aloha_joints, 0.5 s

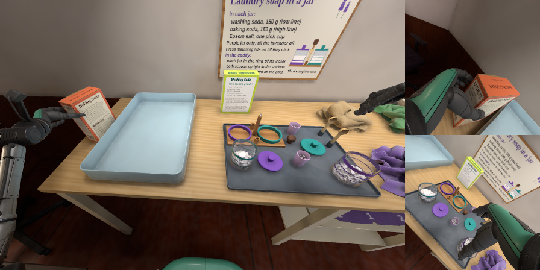R joints 9 67 37 121 83 -97 5, 402 -393 291, -1 0 -100, 97 26 -1, 96, tips 15 -12 123, 21 106 124, 4 106 125, -13 107 122, -28 104 102. L joints 11 32 26 99 22 -46 81, 582 548 171, 87 -25 -43, -28 -96 0, 79, tips 15 0 124, 21 -94 125, 4 -94 125, -12 -95 121, -27 -92 108. Torso joints 242. Base. Head 3 37. Camera 142 5 497, 72 4 -70, 5 -100 -1
[0.201, 0.562, 0.457, 1.731, 0.392, -0.797, 1.412, 0.82, 0.015, 0.000, 0.124, 0.021, -0.094, 0.125, 0.004, -0.094, 0.125, -0.012, -0.095, 0.121, -0.027, -0.092, 0.108, 0.151, 1.169, 0.638, 2.105, 1.440, -1.691, 0.086, 1.00, 0.015, -0.012, 0.123, 0.021, 0.106, 0.124, 0.004, 0.106, 0.125, -0.013, 0.107, 0.122, -0.028, 0.104, 0.102, 0.242, 0.000, 0.000, 0.000, 0.050, 0.645]

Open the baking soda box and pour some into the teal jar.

[0.305, 0.512, 0.367, 1.588, 0.304, -0.711, 1.416, 0.82, 0.015, 0.000, 0.124, 0.021, -0.094, 0.125, 0.004, -0.095, 0.125, -0.012, -0.094, 0.121, -0.028, -0.095, 0.106, 0.151, 1.168, 0.639, 2.105, 1.441, -1.692, 0.087, 1.00, 0.015, -0.012, 0.123, 0.021, 0.106, 0.124, 0.004, 0.106, 0.125, -0.013, 0.107, 0.122, -0.028, 0.104, 0.102, 0.242, 0.000, 0.000, 0.000, 0.049, 0.645]
